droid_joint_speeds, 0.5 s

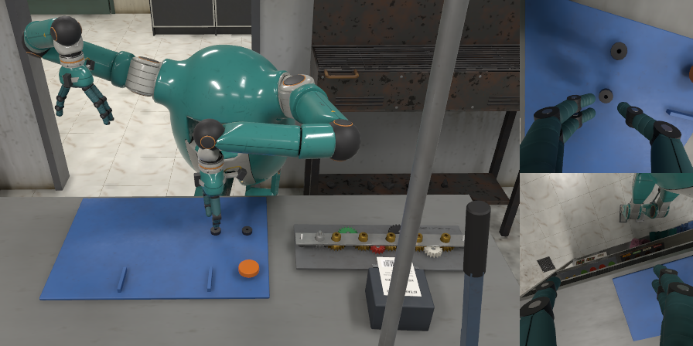R joints 138 111 -72 131 128 -108 -33, 301 -319 211, 0 0 -100, 0 100 0, 126, tips 0 -75 146, 12 74 147, -12 74 147. L joints 113 59 -69 110 -81 94 104, 462 103 64, 0 0 -100, 89 45 0, 30, tips 0 24 145, 12 -23 146, -12 -23 147. Torso joints 388. Base. Camera 1439 471 902, -80 -21 -56, -25 97 0

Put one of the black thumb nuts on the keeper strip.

[0.00, 0.00, 0.00, 0.00, 0.00, 0.00, 0.00, 0.00, 0.000, 0.000, 0.000, 0.000, 0.000, 0.000, 0.000, 0.000, 0.000, -0.12, -0.02, -0.06, 0.04, -0.13, -0.10, 0.02, 0.76, 0.000, 0.000, 0.000, 0.000, 0.000, 0.000, 0.000, 0.000, 0.000, 0.000, 0.000, 0.000, 0.000]
